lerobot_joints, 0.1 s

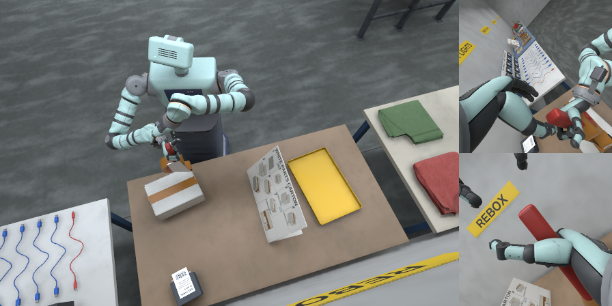R joints 57 37 -34 128 36 -58 149, 469 37 454, 13 99 1, 99 -13 4, 11, tips 73 10 85, 17 33 57, 4 34 58. L joints 125 45 -66 73 147 -95 30, 459 -21 570, -1 0 -100, -43 91 0, 56, tips 13 -5 105, 18 -74 105, 3 -73 105. Torso joints 261. Base. Camera 957 247 1480, -43 -2 -90, 1 100 -2
{"right_j1.pos": 57.1, "right_j2.pos": 37.0, "right_j3.pos": -33.8, "right_j4.pos": 128.0, "right_j5.pos": 36.2, "right_j6.pos": -58.4, "right_j7.pos": 148.7, "right_grip.pos": 14, "right_thumb_x.pos": 72.9, "right_thumb_y.pos": 9.6, "right_thumb_z.pos": 84.7, "right_index_x.pos": 16.9, "right_index_y.pos": 32.6, "right_index_z.pos": 56.6, "right_middle_x.pos": 3.7, "right_middle_y.pos": 34.3, "right_middle_z.pos": 58.4, "left_j1.pos": 125.5, "left_j2.pos": 44.8, "left_j3.pos": -66.1, "left_j4.pos": 73.4, "left_j5.pos": 147.2, "left_j6.pos": -95.1, "left_j7.pos": 30.0, "left_grip.pos": 69, "left_thumb_x.pos": 12.8, "left_thumb_y.pos": -5.1, "left_thumb_z.pos": 104.5, "left_index_x.pos": 17.5, "left_index_y.pos": -73.7, "left_index_z.pos": 105.4, "left_middle_x.pos": 3.5, "left_middle_y.pos": -73.2, "left_middle_z.pos": 105.3, "t1.pos": 261.4, "forward.pos": 0.0, "left.pos": 0.0, "turn_left.pos": 0.0}

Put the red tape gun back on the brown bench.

{"right_j1.pos": 57.4, "right_j2.pos": 37.1, "right_j3.pos": -33.9, "right_j4.pos": 128.1, "right_j5.pos": 36.6, "right_j6.pos": -59.0, "right_j7.pos": 148.7, "right_grip.pos": 14, "right_thumb_x.pos": 72.3, "right_thumb_y.pos": 11.9, "right_thumb_z.pos": 85.7, "right_index_x.pos": 17.5, "right_index_y.pos": 35.2, "right_index_z.pos": 51.8, "right_middle_x.pos": 4.3, "right_middle_y.pos": 36.3, "right_middle_z.pos": 54.3, "left_j1.pos": 125.4, "left_j2.pos": 44.8, "left_j3.pos": -66.1, "left_j4.pos": 73.5, "left_j5.pos": 147.1, "left_j6.pos": -94.9, "left_j7.pos": 30.1, "left_grip.pos": 70, "left_thumb_x.pos": 12.9, "left_thumb_y.pos": -4.7, "left_thumb_z.pos": 104.5, "left_index_x.pos": 17.5, "left_index_y.pos": -73.9, "left_index_z.pos": 105.4, "left_middle_x.pos": 3.5, "left_middle_y.pos": -73.4, "left_middle_z.pos": 105.3, "t1.pos": 261.9, "forward.pos": 0.1, "left.pos": -0.1, "turn_left.pos": 0.0}
